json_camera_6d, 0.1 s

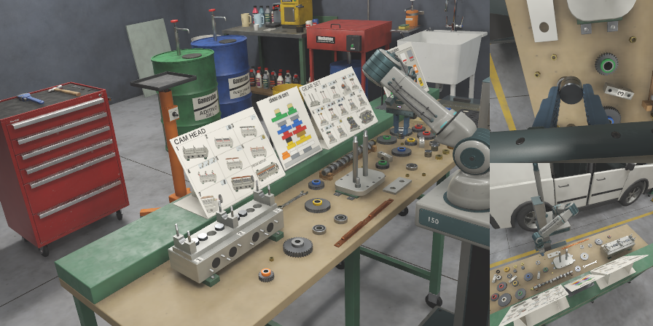R 619 -128 1975, 8 91 40, -72 -22 66, 29. Base. Camera 906, -9 -91 -40
{"arm": {"position": [0.619, -0.128, 1.975], "rotation": [-0.688, 0.344, -0.639, -0.721, -0.221, 0.657], "gripper": 0.029}, "base": [0.000, 0.000, 0.000]}

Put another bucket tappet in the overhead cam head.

{"arm": {"position": [0.567, -0.147, 1.932], "rotation": [-0.688, 0.341, -0.640, -0.720, -0.218, 0.658], "gripper": 0.000}, "base": [0.000, 0.000, 0.000]}
